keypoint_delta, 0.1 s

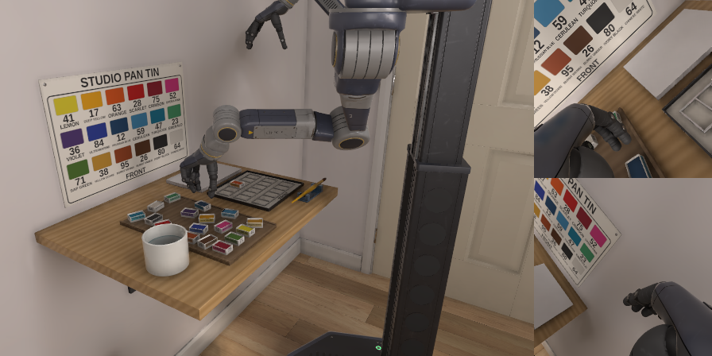R -1 86 1370, 0 100 0, -98 0 18, 96, tips 15 -12 123, 21 106 124, 4 106 125, -13 107 122, -28 104 102. L -173 435 992, -1 100 1, 77 1 -64, 44, tips 15 -17 124, 24 -76 125, 7 -76 125, -10 -40 66, -21 -39 60. Base. Camera 495, 0 37 93, 100 0 0

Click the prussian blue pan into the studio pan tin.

R500500500 L497506494496499502503499496t500500500i500500500m500501500r500500500l500500500 B500500500
